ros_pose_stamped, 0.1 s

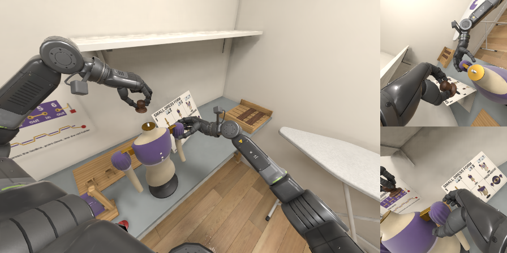R 436 262 321, -56 76 -34, 81 59 -2, 78, tips 15 0 124, 21 94 125, 4 93 125, -12 94 122, -28 95 107. L 370 381 459, 30 9 -95, -72 67 -16, 24, tips 14 -28 124, 23 -66 125, 5 -68 125, -10 -43 56, -22 -42 51. Base. Camera 70 40 691, 70 33 -63, 42 -91 0
right_pose: {position: {x: 0.4360, y: 0.2622, z: 0.3208}, orientation: {x: -0.377, y: -0.727, z: -0.254, w: 0.515}}
right_gripper: {position: 0.0783}
right_thumb: {thumb_x: 0.0151, thumb_y: 0.0002, thumb_z: 0.1243}
right_index: {index_x: 0.0210, index_y: 0.0935, index_z: 0.1252}
right_middle: {middle_x: 0.0040, middle_y: 0.0934, middle_z: 0.1253}
right_ring: {ring_x: -0.0124, ring_y: 0.0942, ring_z: 0.1217}
right_little: {little_x: -0.0281, little_y: 0.0954, little_z: 0.1068}
left_pose: {position: {x: 0.3697, y: 0.3812, z: 0.4593}, orientation: {x: -0.405, y: 0.901, z: -0.019, w: 0.156}}
left_gripper: {position: 0.0238}
left_thumb: {thumb_x: 0.0138, thumb_y: -0.0281, thumb_z: 0.1238}
left_index: {index_x: 0.0231, index_y: -0.0662, index_z: 0.1250}
left_middle: {middle_x: 0.0050, middle_y: -0.0675, middle_z: 0.1246}
left_ring: {ring_x: -0.0100, ring_y: -0.0428, ring_z: 0.0560}
left_little: {little_x: -0.0219, little_y: -0.0419, little_z: 0.0505}
base: {forward: 0.0000, left: 0.0000, turn_left: 0.000}

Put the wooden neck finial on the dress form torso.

right_pose: {position: {x: 0.4329, y: 0.2649, z: 0.3196}, orientation: {x: -0.379, y: -0.726, z: -0.253, w: 0.516}}
right_gripper: {position: 0.0785}
right_thumb: {thumb_x: 0.0153, thumb_y: -0.0002, thumb_z: 0.1243}
right_index: {index_x: 0.0209, index_y: 0.0937, index_z: 0.1251}
right_middle: {middle_x: 0.0040, middle_y: 0.0936, middle_z: 0.1253}
right_ring: {ring_x: -0.0125, ring_y: 0.0936, ring_z: 0.1217}
left_pose: {position: {x: 0.3413, y: 0.3462, z: 0.4794}, orientation: {x: -0.360, y: 0.914, z: -0.088, w: 0.163}}
left_gripper: {position: 0.0090}
left_thumb: {thumb_x: 0.0174, thumb_y: -0.0610, thumb_z: 0.1098}
left_index: {index_x: 0.0210, index_y: -0.0491, index_z: 0.1191}
left_middle: {middle_x: 0.0052, middle_y: -0.0508, middle_z: 0.1178}
left_ring: {ring_x: -0.0101, ring_y: -0.0430, ring_z: 0.0559}
left_little: {little_x: -0.0215, little_y: -0.0419, little_z: 0.0504}
base: {forward: 0.0001, left: 0.0000, turn_left: 0.000}
